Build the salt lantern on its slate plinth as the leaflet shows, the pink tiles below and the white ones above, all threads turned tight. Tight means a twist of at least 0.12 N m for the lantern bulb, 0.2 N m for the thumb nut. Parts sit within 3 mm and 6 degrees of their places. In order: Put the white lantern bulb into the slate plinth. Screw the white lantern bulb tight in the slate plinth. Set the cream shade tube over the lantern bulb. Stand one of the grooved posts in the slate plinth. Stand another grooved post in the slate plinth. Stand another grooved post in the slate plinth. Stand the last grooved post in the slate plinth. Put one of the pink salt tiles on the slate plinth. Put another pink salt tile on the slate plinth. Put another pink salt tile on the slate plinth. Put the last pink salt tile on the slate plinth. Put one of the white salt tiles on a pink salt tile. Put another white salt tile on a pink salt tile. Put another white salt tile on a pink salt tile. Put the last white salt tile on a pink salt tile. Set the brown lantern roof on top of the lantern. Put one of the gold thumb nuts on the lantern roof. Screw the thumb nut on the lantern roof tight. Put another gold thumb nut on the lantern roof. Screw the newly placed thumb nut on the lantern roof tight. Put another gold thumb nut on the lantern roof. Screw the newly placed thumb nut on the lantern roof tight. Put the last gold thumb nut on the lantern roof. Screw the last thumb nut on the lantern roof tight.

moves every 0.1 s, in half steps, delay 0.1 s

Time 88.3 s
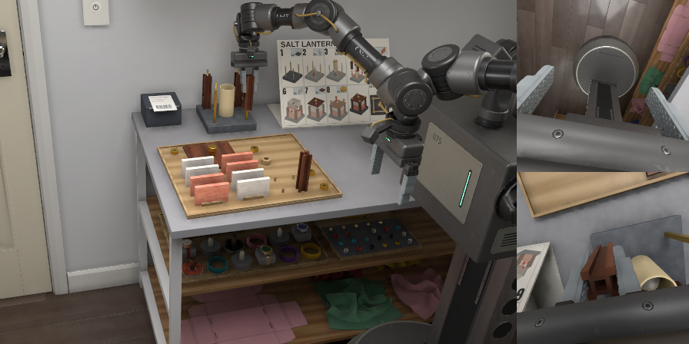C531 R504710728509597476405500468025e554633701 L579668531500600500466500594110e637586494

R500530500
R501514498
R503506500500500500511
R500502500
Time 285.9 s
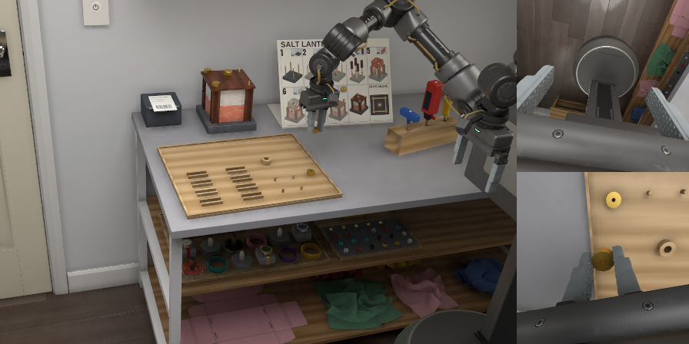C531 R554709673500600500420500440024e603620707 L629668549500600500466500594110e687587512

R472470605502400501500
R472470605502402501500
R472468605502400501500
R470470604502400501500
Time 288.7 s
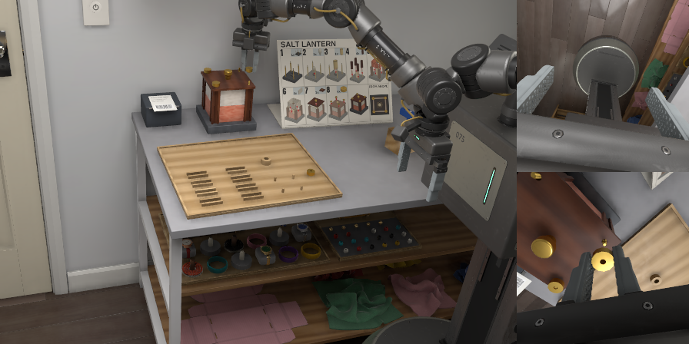C531 R502690730501600500598499480024e567622691 L595669537501600500466500594110e654587500

hold
hold
hold
hold
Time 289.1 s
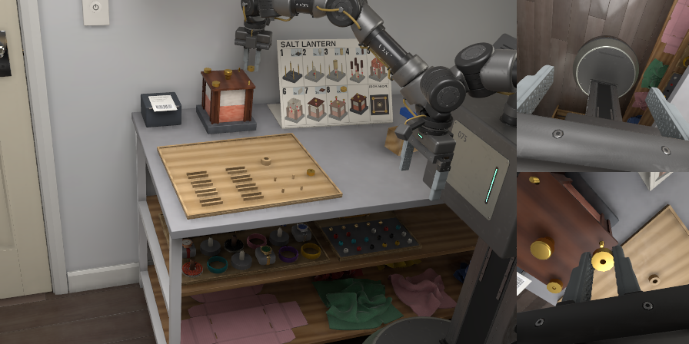C531 R504690730500600500598500480024e568621691 L596668537500600500466500594110e654587500

hold
hold
hold
hold
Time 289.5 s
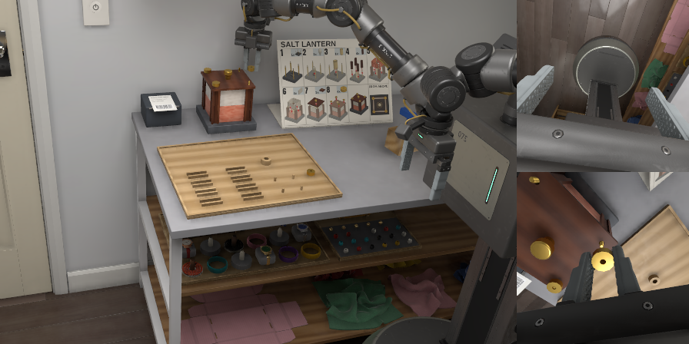C531 R504690730500600500598500480024e567622691 L597668537500600500466500594110e654587500

R498516499
R498530496
R498534496
R497530498
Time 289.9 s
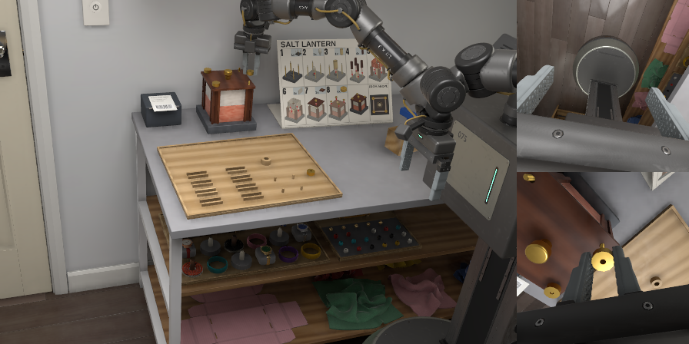C531 R503694730500600500598500480024e567622692 L597668537500600500466500594110e654587500

R497524498
R498518499
R501510498
hold
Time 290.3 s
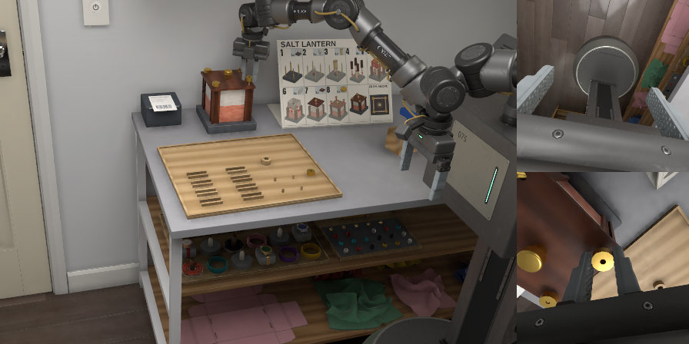C531 R503698730500600500598500480024e566624693 L597668537500600500466500594110e654587500

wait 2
R500498500
hold
R500502500
R500508500
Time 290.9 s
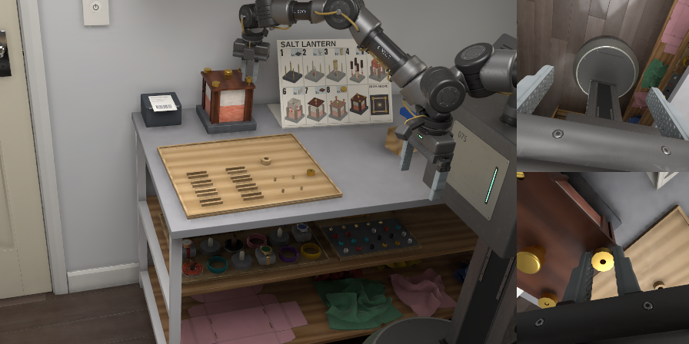C531 R503699730500600500598500480024e567624693 L597668537500600500466500594110e654587500

R500510500500526500500
R500506500500572500500
R498502499500604500500
R498502499500614500500
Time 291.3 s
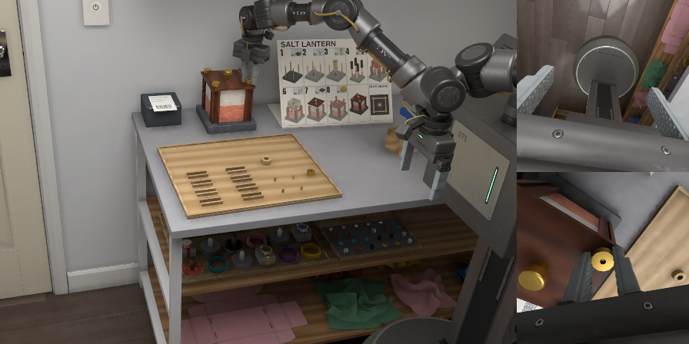C531 R503700730500600500585500448024e566626694 L597668537500600500466500594110e654587500

R498502499500616500500e485526503
R498502499500616500500
R498502499500616500500
R498502499500616500500
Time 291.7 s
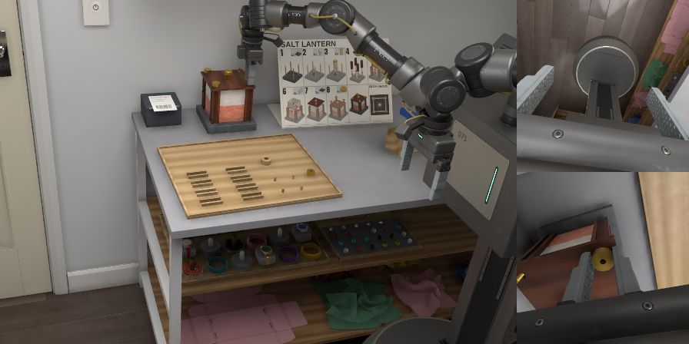C531 R503700730500600500517500401024e563630694 L597668537500600500466500594110e654587500

R498502499500616500500
R498502499500618500500e486520495
R498502499500618500500e494508498
R498502499500616500500e498502499
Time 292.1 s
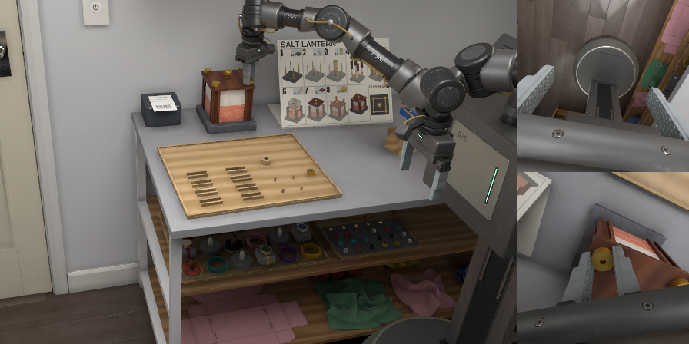C531 R503700729500600500436500424024e560635694 L597668537500600500466500594110e654587500

R500502500500616500500e500500500
R500502500500618500500e502498501
R500502500500616500500e500498500
R498502499500616500500e500500500
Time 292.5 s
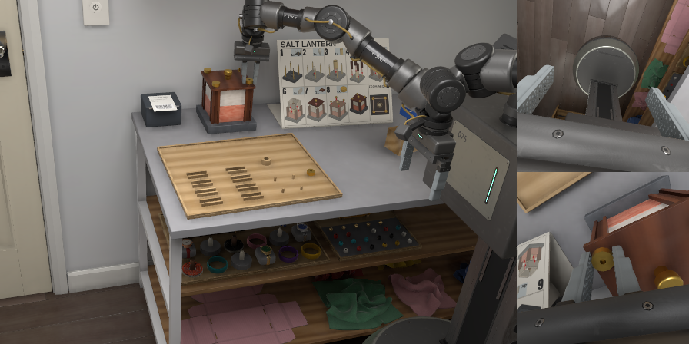C531 R503701729500600500400500500024e560635694 L597668537500600500466500594110e654587500

R498502499500614500500e498502499
R500502500500614500500e500500500
R500502500500618500500e502498501
R500502500500616500500e502498501
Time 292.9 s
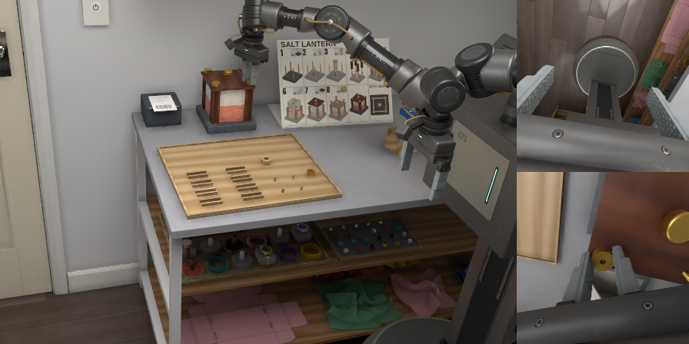C531 R503701729500600500434500575024e560635694 L597668537500600500466500594110e654587500

R500502500500616500500e500500500
R500502500500618500500e500502500
R500502500500616500500e500502500
R500502500500616500500e502498501
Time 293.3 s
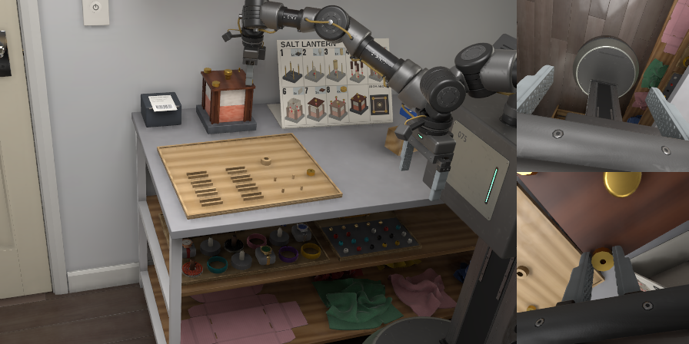C531 R503701730500600500515500599024e560635694 L597668537500600500466500594110e654587500

R500502500500564500510e506490505
R500502500500470500500
R500502500500404500500
R498498499500382500500
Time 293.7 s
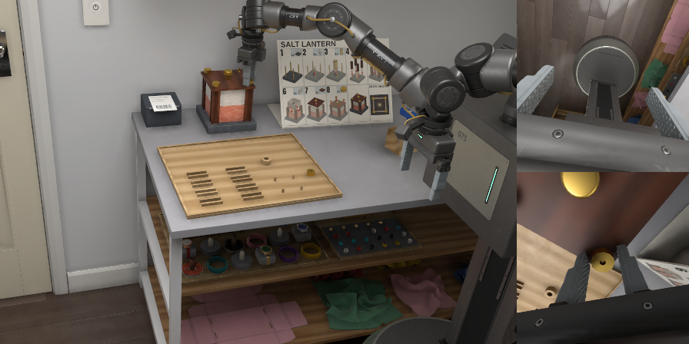C531 R503701730500600500531500595034e562633694 L596668537500600500466500594110e654586500

R501496498500380500500
R501498498500382500500
R500500500499382502500
R500500500499380502500
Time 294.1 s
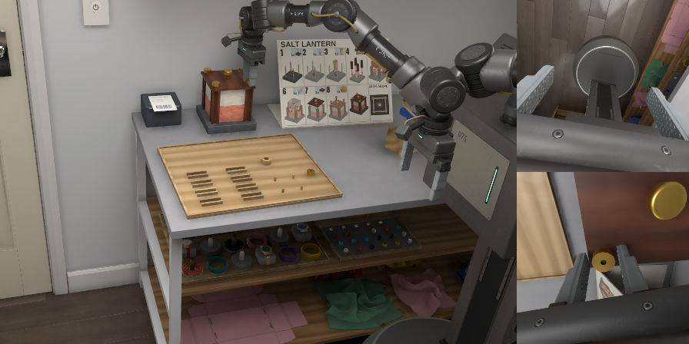C531 R503701729500600500445500584034e565628694 L597668537500600500466500594110e654586500

R500500500500380500500
R500498500502380501500
R500498500502382501500
R500498500500382500500
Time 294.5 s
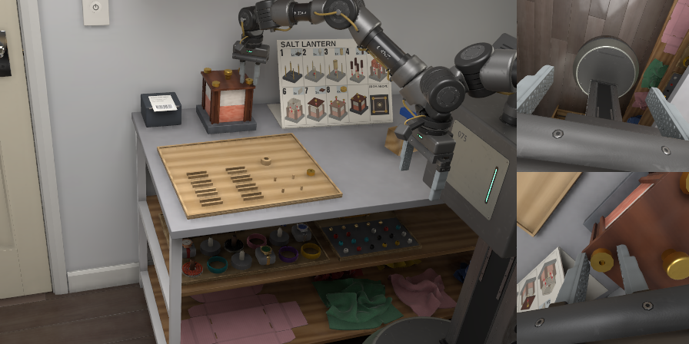C531 R503701729500600500400500510034e566624693 L597668537500600500466500594110e654586500

R500500500500382500500
R500500500500380500500
R500500500500382500500
R500498500499380502500
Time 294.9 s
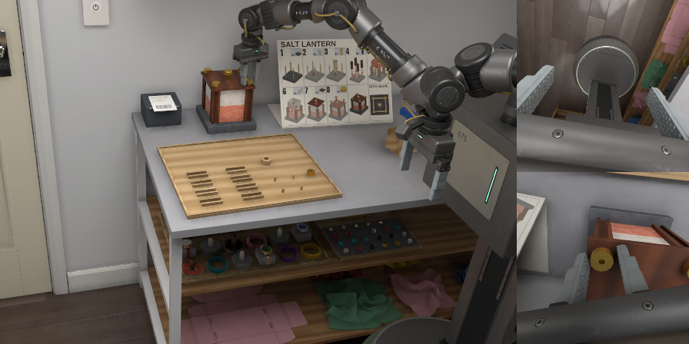C531 R503701729500600500430501429034e566623691 L597668537500600500466500594110e654586500

R500498500499380502500
R502500501500380500500
R500500500500380500500
R500500500500380500500e488520503
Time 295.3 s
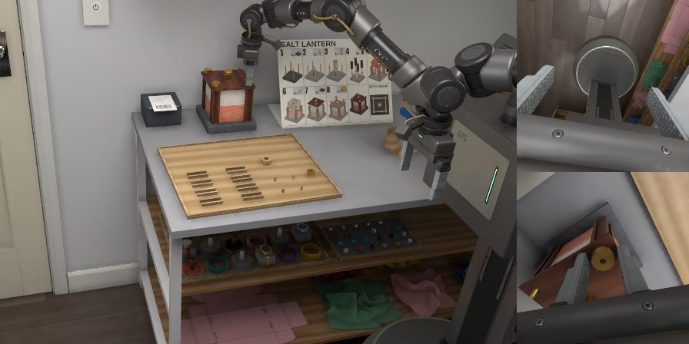C531 R503701730500600500512500401034e565623690 L597668537500600500466500594110e654586500

R500500500500382500500
R503500500498382499500
R500500500498382499500
R500500500500380500500
